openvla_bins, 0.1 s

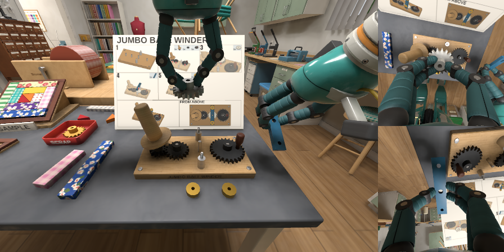R 173 -13 274, -9 40 91, -100 -6 -7, 17, tips 0 -18 146, 12 16 147, -12 16 146. L 0 -85 248, 2 75 66, 99 -9 8, 12, tips 0 15 145, 12 -15 146, -12 -14 146. Base. Head 0 32. Camera 251, 0 -85 -53

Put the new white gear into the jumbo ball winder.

128 128 128 128 128 128 5 128 128 128 128 128 128 128 128 128 134 142 136 119 127 129 0 128 128 128 128 128 128 128 128 128 128 128 128 128 128
